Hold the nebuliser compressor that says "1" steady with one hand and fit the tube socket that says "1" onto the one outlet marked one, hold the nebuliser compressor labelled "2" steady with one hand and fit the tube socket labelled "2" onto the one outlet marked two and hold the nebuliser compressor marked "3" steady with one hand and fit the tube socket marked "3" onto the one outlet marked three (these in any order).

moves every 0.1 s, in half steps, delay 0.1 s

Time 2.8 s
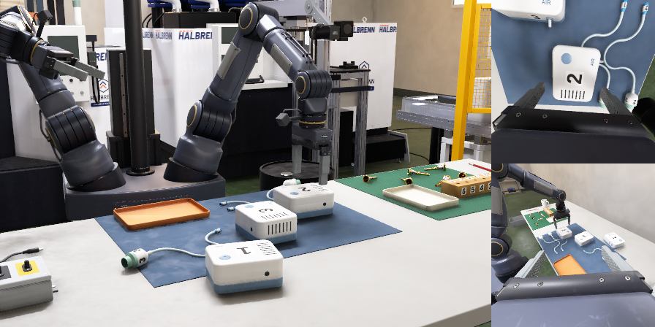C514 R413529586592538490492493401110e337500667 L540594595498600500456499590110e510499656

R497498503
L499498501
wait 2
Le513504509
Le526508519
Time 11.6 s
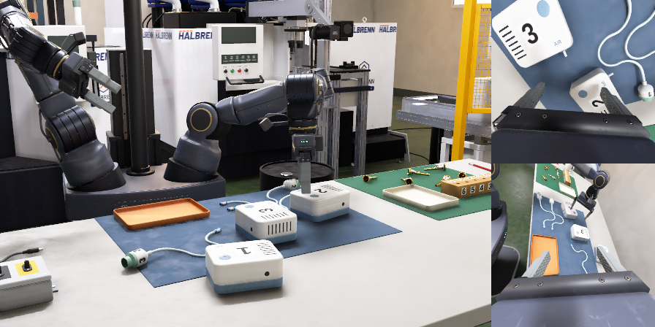C514 R426544580583555495536439429086e340495652 L534594574504600492510507599110e549543656

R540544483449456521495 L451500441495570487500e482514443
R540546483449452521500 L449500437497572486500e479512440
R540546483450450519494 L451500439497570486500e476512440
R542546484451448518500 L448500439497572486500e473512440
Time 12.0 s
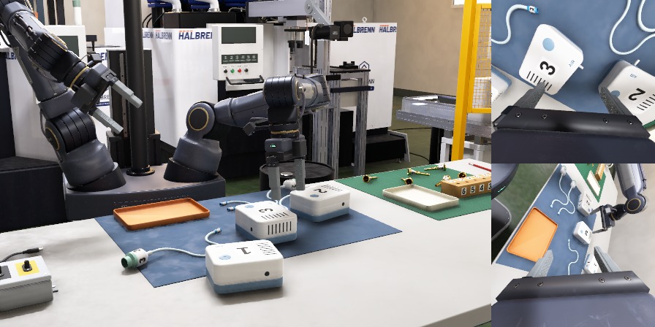C514 R435554576575566499563428471075e347492640 L524595561508599487558506581110e545546644

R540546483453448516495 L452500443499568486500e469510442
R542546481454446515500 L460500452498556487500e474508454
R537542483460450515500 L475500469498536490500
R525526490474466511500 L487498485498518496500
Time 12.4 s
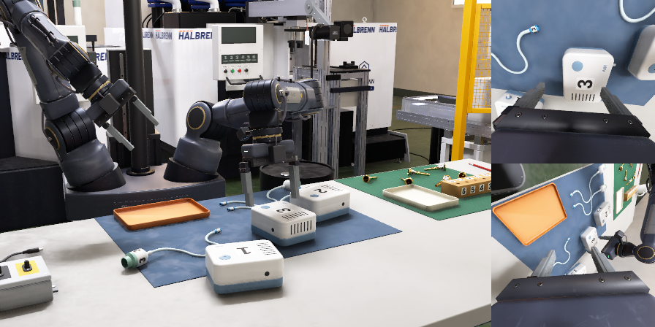C514 R445565571565576503572436526070e360491625 L515595549510598482588500547110e539548632

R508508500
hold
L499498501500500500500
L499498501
